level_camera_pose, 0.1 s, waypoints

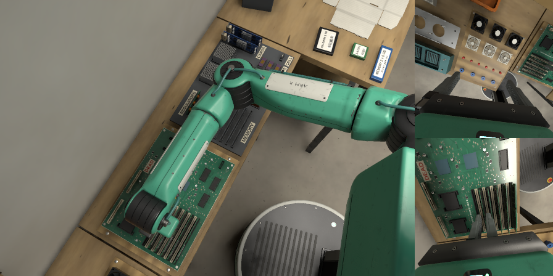R -128 924 103, 0 100 1, 88 0 -48, 11. L -172 758 -198, 0 100 0, 27 0 96, 110. Base. Camera 981, 0 94 35, 100 0 0
R468731276500600501588500452011 L457689201500600500527500596110 B500500500

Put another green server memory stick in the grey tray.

R468732274499600500588501452011
